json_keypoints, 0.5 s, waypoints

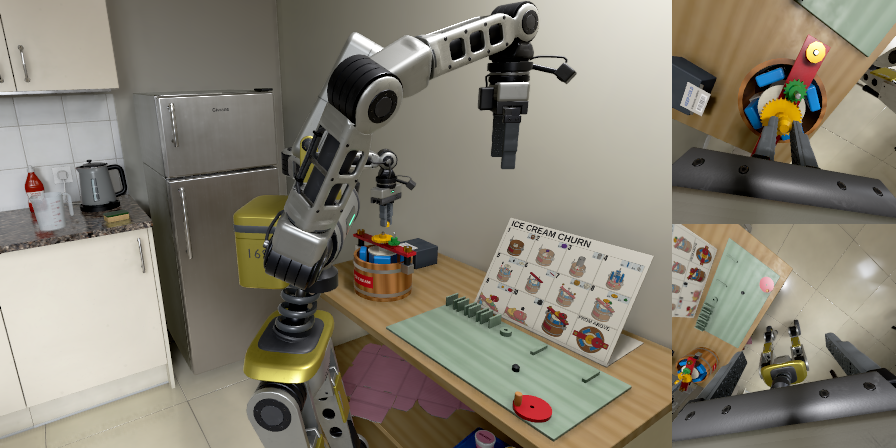R 391 -100 575, 0 0 -100, 0 -100 0, 110. L 145 546 247, 0 0 -100, -50 -87 0, 19. Base. Camera 256 -942 712, -18 94 -30, 98 18 -2
{"right": {"points": [391.2, -100.4, 694.9, 391.3, -35.4, 574.9, 391.2, -165.4, 574.9]}, "left": {"points": [144.5, 545.8, 366.9, 135.3, 529.0, 246.9, 154.6, 562.4, 247.0]}, "base": [0.0, 0.0, 0.000]}

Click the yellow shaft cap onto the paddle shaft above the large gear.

{"right": {"points": [391.5, -100.5, 694.9, 391.7, -35.5, 574.9, 391.5, -165.5, 574.9]}, "left": {"points": [134.7, 553.6, 354.5, 130.0, 545.3, 234.5, 140.0, 562.6, 234.5]}, "base": [0.0, -0.1, 0.000]}
